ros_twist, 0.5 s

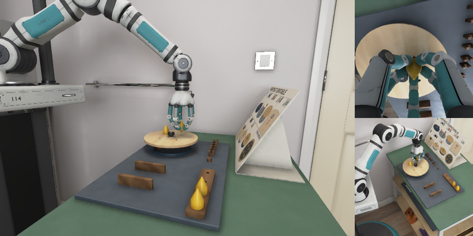R 590 333 101, 0 0 -100, 57 -82 0, 23, tips 0 -19 146, 18 -6 146, 11 16 146, -11 15 146, -18 -6 146. Base. Camera 928 -368 288, -45 87 -19, 89 46 0

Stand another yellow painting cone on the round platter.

twist: {linear: {x: 0.001, y: -0.002, z: -0.030}, angular: {x: 0.00, y: 0.00, z: 0.00}}
gripper: {position: 0.008}
thumb: {thumb_x: 0.000, thumb_y: 0.000, thumb_z: 0.000}
index: {index_x: 0.000, index_y: 0.000, index_z: 0.000}
middle: {middle_x: 0.000, middle_y: 0.000, middle_z: 0.000}
ring: {ring_x: 0.000, ring_y: 0.000, ring_z: 0.000}
little: {little_x: 0.000, little_y: 0.000, little_z: 0.000}
cmd_vel: {linear: {x: 0.000, y: 0.000}, angular: {z: 0.000}}
